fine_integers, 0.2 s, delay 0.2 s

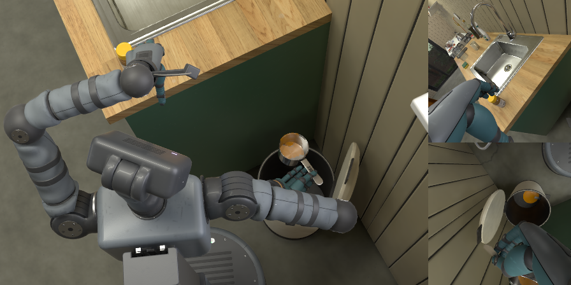R 207 -397 767, 55 -82 -14, -16 6 -99, 0, tips 15 39 124, 21 51 125, 4 50 124, -13 47 120, -28 49 109. L 320 -53 1284, 0 0 -100, -100 0 0, 96, tips 15 12 123, 21 -106 124, 4 -106 125, -13 -107 122, -28 -104 102. Camera -308 -238 2508, 35 6 -93, -9 -99 -10
20739,-39732,76668,-7275,20285,-18127,0,1459,3899,12385,2128,5108,12505,423,4977,12449,-1299,4727,11961,-2779,4866,10943,31993,-5251,128419,22217,-22207,-50,9600,1502,1198,12309,2110,-10564,12424,398,-10618,12530,-1255,-10691,12154,-2815,-10436,10223

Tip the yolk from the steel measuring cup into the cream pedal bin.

22801,-40967,77962,-7153,20109,-18080,32,1617,7403,10482,1867,2996,11392,495,3987,11868,-1051,3855,11470,-2769,4936,10943,31961,-5191,128513,22215,-22210,-19,9600,1502,1198,12309,2110,-10564,12424,399,-10618,12530,-1255,-10691,12154,-2815,-10436,10223
